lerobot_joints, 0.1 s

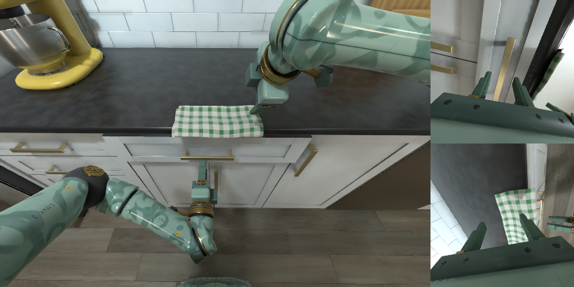R joints 112 35 -84 116 102 -105 23, 551 -99 267, 56 9 -83, -83 0 -56, 72. L joints 69 13 -122 107 21 -145 81, 474 39 41, 100 0 -1, 1 1 100, 46. Torso joints 226. Base. Head 0 50. Camera 193 0 505, 64 0 -77, 0 -100 0
{"right_j1.pos": 112.3, "right_j2.pos": 34.9, "right_j3.pos": -84.1, "right_j4.pos": 116.5, "right_j5.pos": 101.8, "right_j6.pos": -104.6, "right_j7.pos": 22.8, "right_grip.pos": 66, "left_j1.pos": 69.0, "left_j2.pos": 12.7, "left_j3.pos": -121.7, "left_j4.pos": 106.8, "left_j5.pos": 20.5, "left_j6.pos": -145.2, "left_j7.pos": 81.4, "left_grip.pos": 42, "t1.pos": 226.1, "forward.pos": 0.0, "left.pos": 0.0, "turn_left.pos": 0.0, "pan.pos": 0.0, "tilt.pos": 50.0}

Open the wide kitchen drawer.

{"right_j1.pos": 112.3, "right_j2.pos": 34.9, "right_j3.pos": -84.1, "right_j4.pos": 116.5, "right_j5.pos": 101.8, "right_j6.pos": -104.6, "right_j7.pos": 22.8, "right_grip.pos": 66, "left_j1.pos": 70.1, "left_j2.pos": 12.5, "left_j3.pos": -122.0, "left_j4.pos": 105.9, "left_j5.pos": 20.6, "left_j6.pos": -143.4, "left_j7.pos": 81.2, "left_grip.pos": 42, "t1.pos": 226.1, "forward.pos": 0.1, "left.pos": 0.0, "turn_left.pos": 0.0, "pan.pos": 0.0, "tilt.pos": 50.0}
